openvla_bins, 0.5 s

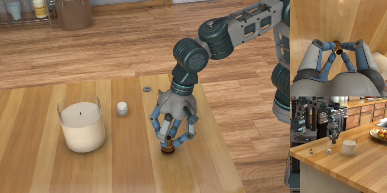R 67 117 974, -17 84 51, -86 -38 33, 30, tips 0 -25 157, 25 0 157, 0 24 158, -24 0 157. Camera 720, -6 -81 -58

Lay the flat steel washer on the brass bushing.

128 126 126 128 128 128 63 128 127 128 129 128 128 128 129 128 127 128 128
